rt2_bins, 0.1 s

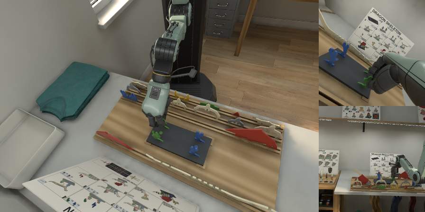R 652 -73 94, 7 -3 -100, 94 -34 7, 5, tips 19 42 148, 30 67 150, 8 67 149, -13 52 68. Base. Camera 936 26 656, -52 -17 -84, -10 99 -14

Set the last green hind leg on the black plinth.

0 128 128 131 128 128 128 217 128 128 128 128 129 128 128 128 128 128 127 131 128 128 128
